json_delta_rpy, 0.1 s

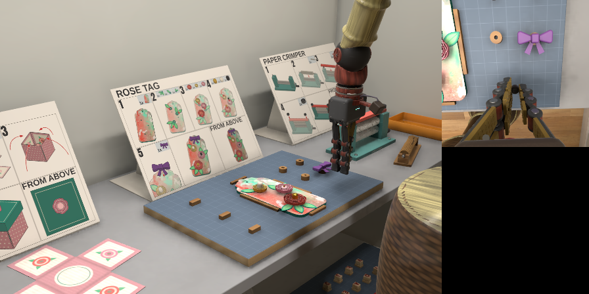R 467 -200 81, 1 1 -100, 5 -100 -1, 12. Camera -246 859 582, 70 -63 -34, -67 -74 -1

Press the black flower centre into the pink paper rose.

{"arm": {"position": {"x": 9.2, "y": 19.1, "z": 2.1}, "grip": 0.00}}
